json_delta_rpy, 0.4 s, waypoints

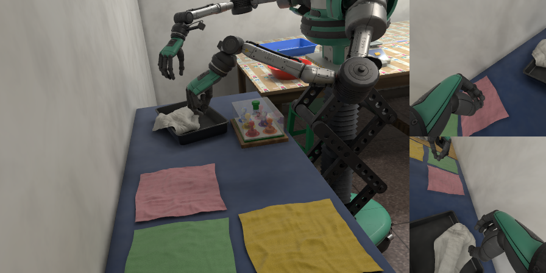R 603 -99 234, 1 1 -100, 68 73 1, 39, tips 15 19 125, 21 73 126, 4 74 126, -12 73 122, -28 75 109. L 542 261 210, 3 -7 -100, -100 1 -3, 0, tips 15 -42 124, 24 -50 125, 6 -50 125, -10 -42 60, -22 -41 55. Base. Camera 592 1245 608, -5 -90 -44, -99 11 -11

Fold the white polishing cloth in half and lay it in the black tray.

{"right": {"position": {"x": 5.0, "y": -60.3, "z": -61.2}, "rotation": {"roll": 0.1, "pitch": -0.1, "yaw": -8.0}, "grip": 0.35, "thumb": {"thumb_x": 0.0, "thumb_y": 2.3, "thumb_z": -0.4}, "index": {"index_x": 0.0, "index_y": -0.8, "index_z": -0.5}, "middle": {"middle_x": -1.0, "middle_y": -1.8, "middle_z": -0.5}, "ring": {"ring_x": 0.0, "ring_y": -0.6, "ring_z": 0.0}, "little": {"little_x": 0.1, "little_y": -0.2, "little_z": 0.0}}, "left": {"position": {"x": -0.2, "y": 0.0, "z": -0.5}, "rotation": {"roll": 0.0, "pitch": 0.0, "yaw": 0.1}, "thumb": {"thumb_x": 0.2, "thumb_y": -1.7, "thumb_z": -0.9}, "index": {"index_x": -0.2, "index_y": 1.3, "index_z": -0.2}, "middle": {"middle_x": 0.3, "middle_y": 1.4, "middle_z": -0.9}, "ring": {"ring_x": -0.1, "ring_y": -0.2, "ring_z": 0.0}, "little": {"little_x": 0.3, "little_y": 0.0, "little_z": 0.1}}, "base": {"forward": 0.0, "left": 0.1, "turn_left": 0.0}}
